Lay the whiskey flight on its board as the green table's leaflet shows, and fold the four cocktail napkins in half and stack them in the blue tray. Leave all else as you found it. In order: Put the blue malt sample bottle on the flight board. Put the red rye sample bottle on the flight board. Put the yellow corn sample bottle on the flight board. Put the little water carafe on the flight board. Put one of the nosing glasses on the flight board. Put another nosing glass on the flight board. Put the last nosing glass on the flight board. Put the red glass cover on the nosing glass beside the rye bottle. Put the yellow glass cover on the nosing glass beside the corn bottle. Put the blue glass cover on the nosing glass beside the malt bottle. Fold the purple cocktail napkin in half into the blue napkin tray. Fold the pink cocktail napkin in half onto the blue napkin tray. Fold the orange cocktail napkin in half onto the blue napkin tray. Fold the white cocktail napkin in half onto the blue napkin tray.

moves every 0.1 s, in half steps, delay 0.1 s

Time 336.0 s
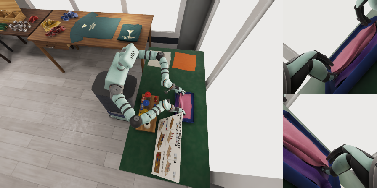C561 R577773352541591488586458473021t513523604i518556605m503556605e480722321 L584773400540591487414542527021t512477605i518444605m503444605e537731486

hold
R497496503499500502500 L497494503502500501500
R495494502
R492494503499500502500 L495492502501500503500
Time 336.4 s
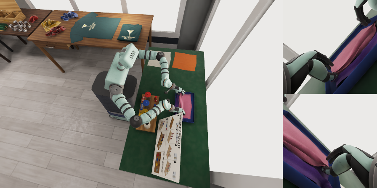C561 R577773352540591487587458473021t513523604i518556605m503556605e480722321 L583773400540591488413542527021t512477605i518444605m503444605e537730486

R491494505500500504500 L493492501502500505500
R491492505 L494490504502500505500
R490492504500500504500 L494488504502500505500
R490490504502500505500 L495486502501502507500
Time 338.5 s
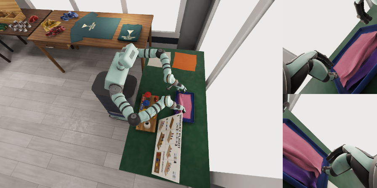C561 R573760352524597492592475471021t513523604i518556605m503556605e478713321 L582760400524597493408525530021t512477605i518444605m503444605e536720485

B500519505
B499532508
B499544512
B499553514
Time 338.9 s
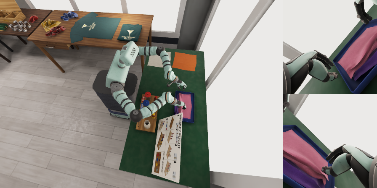C561 R577761365524597493593475473021t513523604i518556605m503556605e482713330 L585760412524597494407525528021t512477605i518444605m503444605e537720494

B498558515
B498560516
B498559516
B499554515
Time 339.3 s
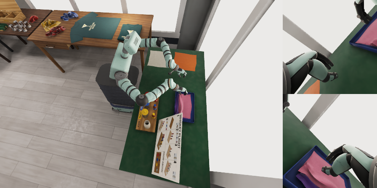C561 R585760399525597494594475477021t513523604i518556605m503556605e491713358 L591760447525597494406525523021t512477605i518444605m503444605e539720524

B499546513
B499536510
B499523506
B500510503
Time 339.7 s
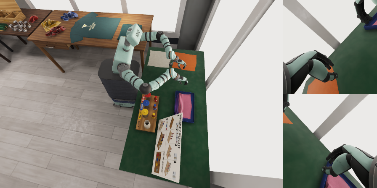C561 R590760426525597494595475481021t513523604i518556605m503556605e499713384 L594760474525597495405525520021t512477605i518444605m503444605e540720552

hold
L498498495
hold
hold
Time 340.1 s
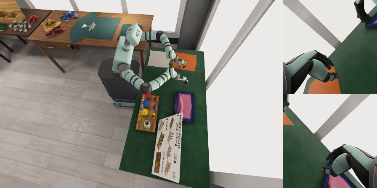C561 R590760425525597495595475481021t513523604i518556605m503556605e499713384 L594760473525597496405525520021t512477605i518444605m503444605e540720553

hold
hold
hold
R500496506 L500496506
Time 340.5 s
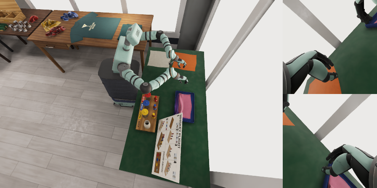C561 R590760425525597495595475481021t513523604i518556605m503556605e500713384 L594760473525597495405525520021t512477605i518444605m503444605e540720553

R501496513t500499500i500501500m500501500 L503496514t500501500i500499500m500499500
R503496525501502503500 L507498525501500503500
R507496535500502504500t500498500i500502500m500502500 L512498533500502504500t500502500i500498500m500498500
R511496546500502504500m500502500 L518496545500502504500
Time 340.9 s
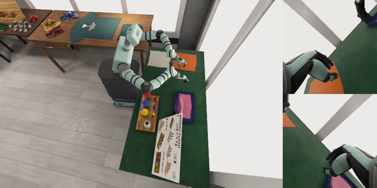C561 R592760430523597495595477480023t513522604i518557605m503557605e503713387 L596760478523597495405524520023t512478605i518443605m503443605e540720556

R512496555502502505500t500498500i500502500m500502500 L522496555501502507500t500502500i500498500m500498500
R514496565503502508500t500497500i500502500m500503500 L524498562501502507500t500503500i500498500m500498500
R514498569501502507500i500502500 L527498566501504507500m500498500
R515498572501504507500t500497500i500503500m500503500 L528498566503504508500t500503500i500497500m500497500
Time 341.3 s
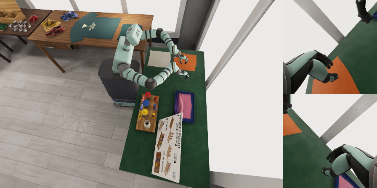C561 R595761443518598496596482478028t513519604i518559605m503560605e511713397 L602760491518598496404518523028t512481605i518441605m503441605e540721566

R516496570503504508500e541496563 L528498568503502508500i500498500m500498500
R514496569503502508500t500497500i500503500m500503500 L528496568501502507500t501504500i500497500m500497500
R514496569501502507500 L527496566501502509500t501502500
R516498570501502507500t500496500i500503500m500503500 L527498566502502510500t500504500i500496500m500496500
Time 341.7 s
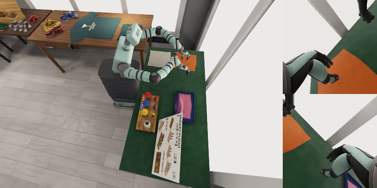C561 R598761459511599497596489475034t512516604i518563606m503563605e519712410 L608761506511599497404512525034t513484605i518438605m503438605e538722575

R517498568501502507500t500498500i500502500 L528498566501502507500t500502500i500498500m500498500e496500520
R514498565503504508500t500496500i500504500m500504500 L527498566501502507500t500504500i500496500m500496500
R513500562502504505500t500498500i500502500m500502500 L524498560501504507500t500502500i500498500m500498500
R513502557502502505500t500497500i500503500m500502500 L522502555502502505500t500503500i500497500m500497500
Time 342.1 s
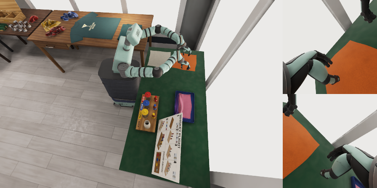C561 R602761474505600498596495473041t512513604i518566606m503566606e525713426 L615761520505600498404505527041t513487605i518434605m503434606e537722580

R511506550 L518508551502500505500
R509510541501500503500 L513510542503500503500
R507514535501500503500 L511514535501500503500
R506514531502500501500 L509514530501500503500
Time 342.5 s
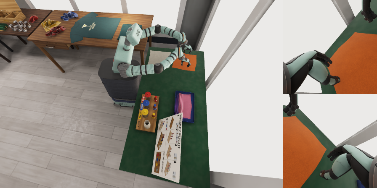C561 R605764483501600499596498472043t512511604i518568606m503567606e527716435 L618764529502600499404502528044t512489605i518432605m503432606e536723582

R506514526502500501500 L506512526
R504510521 L503510523502500501500
R502506516 L501506518
R501504509500500500500 L500502511
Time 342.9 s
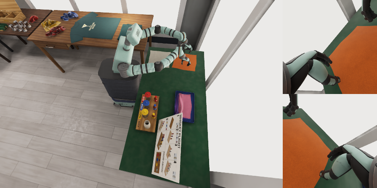C561 R607767489500600500596500472044t512511604i518568606m503567606e527719445 L620767536500600500404500528044t512489605i518432605m503432606e535726584

R498500504 L500500504500500500500
R497498501
hold
hold
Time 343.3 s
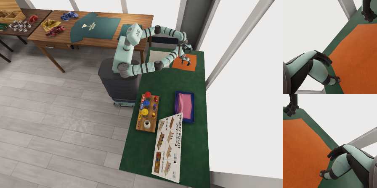C561 R607768490500600500596500472044t512511604i518568606m503567606e527720446 L621768536500600500404500528044t512489605i518432605m503432606e535726584

hold
L496496500
hold
R495496496
hold
R495498496
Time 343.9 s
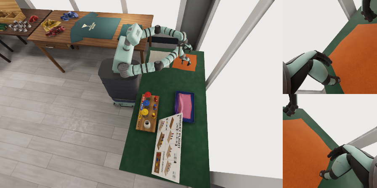C561 R607768490500600500596500472044t512511604i518568606m503567606e527720446 L620768537500600500404500528044t512489605i518432605m503432606e535726584

hold
hold
R494500498 L497500497
R495504496 L497504497
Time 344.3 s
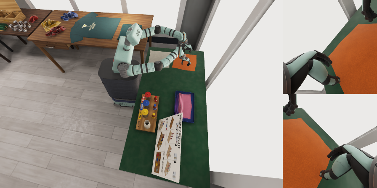C561 R607768489500600500596500472044t512511604i518568606m503567606e527720445 L620768536500600500404500528044t512489605i518432605m503432606e535726584

R498512495 L498512495
R498518495501498498500 L497518492
R496520494 L497518492
R496518494499500497500 L497516492
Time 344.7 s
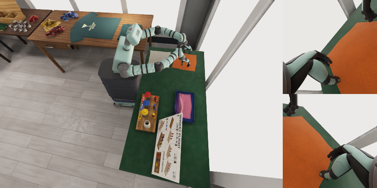C561 R607772489501600500596499473044t512511604i518568606m503567606e528722444 L621772535500600500404500528044t512489605i518432605m503432606e536728583

R497514497 L496514494
R496512498 L496512498
R496510498 L496510500
R496510498 L496510498
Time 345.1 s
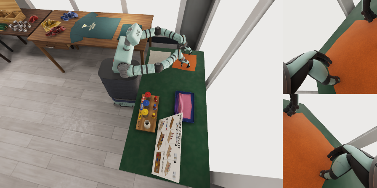C561 R607776488502600499596498473044t512511604i518568606m503567606e528724444 L620776535500600500404500528044t512489605i518432605m503432606e536730583

R496506498 L496506498
R496502498e499502508 L496502498
hold
hold
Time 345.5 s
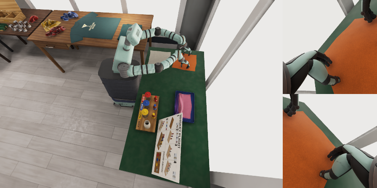C561 R607778489502600499596498473044t512511604i518568606m503567606e528724444 L621778535500600500404500528044t512489605i518432605m503432606e536731583

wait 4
L497496497
hold
hold
hold
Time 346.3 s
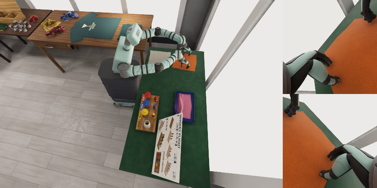C561 R607778489502600499596498473044t512511604i518568606m503567606e528724445 L621778535500600500404500528044t512489605i518432605m503432606e536731583

R494498498
R495500496 L496498498
R497502497 L496500500
R496502498 L496502500501498498500
R496500498
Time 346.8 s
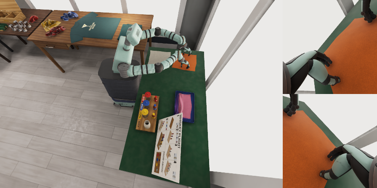C561 R607779488502600499596498473044t512511604i518568606m503567606e528725444 L620778535501600500404501527044t512489605i518432605m503432606e536731583

R496500498 L496500500
R496500498 L496500498
R497500497502500501500 L498500499
hold
